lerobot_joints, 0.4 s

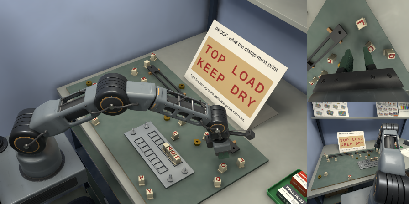R joints 31 54 62 7 49 -5, 618 -313 83, 26 -5 -96, -48 -87 -9, 30. Torso joints 504. Base. Camera -12 -851 1070, 39 62 -69, 84 -54 0
{"j1.pos": 30.8, "j2.pos": 54.4, "j3.pos": 62.1, "j4.pos": 6.9, "j5.pos": 49.3, "j6.pos": -5.1, "grip.pos": 32, "t1.pos": 504.1, "forward.pos": 0.0, "left.pos": 0.0, "turn_left.pos": 0.0}

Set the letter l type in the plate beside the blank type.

{"j1.pos": 32.9, "j2.pos": 66.8, "j3.pos": 39.4, "j4.pos": 9.1, "j5.pos": 55.4, "j6.pos": -23.9, "grip.pos": 32, "t1.pos": 504.2, "forward.pos": 0.0, "left.pos": 0.0, "turn_left.pos": 0.0}
